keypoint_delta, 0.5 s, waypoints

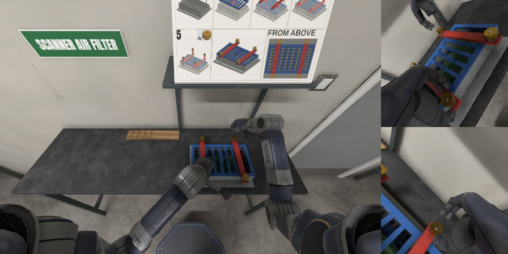R 242 562 435, 0 100 0, -23 0 97, 40, tips 15 20 124, 24 74 125, 6 74 125, -10 40 67, -22 39 59. L 63 585 226, 0 100 0, -45 0 -89, 40, tips 15 -19 124, 24 -74 125, 7 -74 125, -10 -40 66, -22 -39 59. Base. Head 0 49. Camera 685, 0 75 66, 100 0 0

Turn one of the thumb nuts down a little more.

R501507499518501515478500487t500500500i500500500m500500500r500500500l500500500 L500501499525499489473500511t500500500i501500500m500500500r500500500l500500500 B500500500
